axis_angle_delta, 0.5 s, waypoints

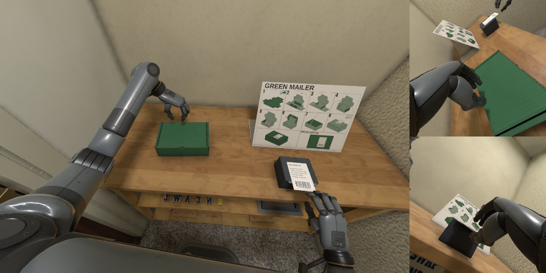R 338 -315 86, 89 5 -46, 46 3 89, 26, tips 17 26 124, 25 69 124, 6 68 124, -15 68 121. L 621 207 135, 0 1 -100, -14 99 1, 30, tips 17 -23 124, 26 -70 125, 6 -70 124, -15 -71 121. Base. Head 8 50. Camera 126 11 616, 64 9 -77, 14 -99 0

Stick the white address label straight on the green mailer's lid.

right position: 2.2 0.1 -0.3; rotation: -0.08 0.69 -0.72 0.2; gripper: 2.6; thumb: 0.0 0.0 0.0; index: 0.0 0.0 0.1; middle: 0.0 0.0 0.0; ring: 0.0 -0.1 0.0
left gripper: 3.0; thumb: 0.0 -0.1 -0.1; index: 0.0 0.0 0.0; middle: 0.0 -0.1 -0.1; ring: -0.1 -0.1 0.0
head: 0.2 0.0
